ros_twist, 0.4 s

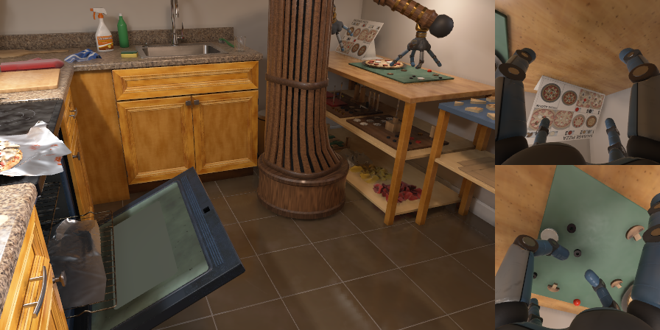R 554 -381 868, 1 1 -100, 70 71 1, 48, tips 0 -34 163, 146 0 157, 0 34 163, -146 0 157. L 686 301 946, 58 10 -81, -68 60 -42, 195, tips 0 110 179, 110 0 179, 0 -110 179, -110 0 179. Base. Camera -1848 -1466 1353, 61 66 -43, 74 -68 0

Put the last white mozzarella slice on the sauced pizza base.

right_twist: {linear: {x: -0.070, y: -0.136, z: -0.040}, angular: {x: 0.00, y: 0.00, z: -0.02}}
right_gripper: {position: 0.048}
right_thumb: {thumb_x: 0.000, thumb_y: 0.000, thumb_z: 0.000}
right_index: {index_x: 0.000, index_y: 0.000, index_z: 0.000}
right_middle: {middle_x: 0.000, middle_y: 0.000, middle_z: 0.000}
right_ring: {ring_x: 0.000, ring_y: 0.000, ring_z: 0.000}
left_twist: {linear: {x: 0.000, y: -0.001, z: 0.000}, angular: {x: 0.00, y: 0.00, z: 0.00}}
left_gripper: {position: 0.195}
left_thumb: {thumb_x: 0.000, thumb_y: 0.000, thumb_z: 0.000}
left_index: {index_x: 0.000, index_y: 0.000, index_z: 0.000}
left_middle: {middle_x: 0.000, middle_y: 0.000, middle_z: 0.000}
left_ring: {ring_x: 0.000, ring_y: 0.000, ring_z: 0.000}
cmd_vel: {linear: {x: 0.000, y: 0.000}, angular: {z: 0.000}}
